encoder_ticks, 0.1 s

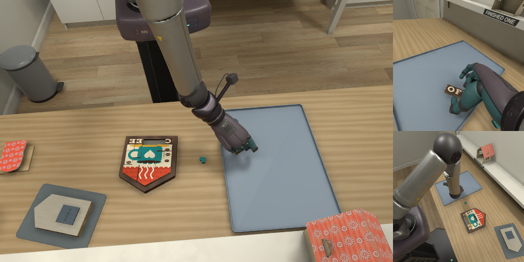R joints -1 62 11 114 -43 -34 33, 455 209 47, -17 40 -90, 92 40 0, 36, tips 16 12 113, 15 83 117, 6 44 74, -10 40 65, -21 39 59. Torso joints 813. Base. Camera 856 9 750, -55 7 -83, 19 98 -4
2040,2757,2176,3343,1559,1657,2419,36,16,12,113,15,83,117,6,44,74,-10,40,65,-21,39,59,813,0,0,2048

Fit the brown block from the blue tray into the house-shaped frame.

2024,2753,2170,3345,1580,1660,2405,23,16,20,106,16,73,108,6,44,74,-10,40,65,-21,39,60,813,0,0,2048
